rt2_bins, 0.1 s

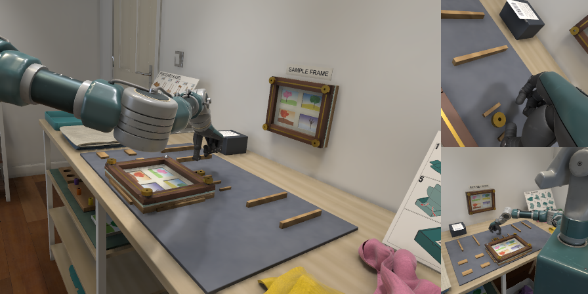R 625 -355 864, 1 1 -100, 100 2 1, 18, tips 17 24 107, 17 70 108, 6 44 74, -10 40 66, -21 39 60. Base. Camera -231 -837 1188, 86 43 -27, 47 -88 10

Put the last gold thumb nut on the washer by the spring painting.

0 128 128 120 128 128 128 207 128 128 128 128 128 128 128 128 128 128 128 128 128 128 128 128 128 128
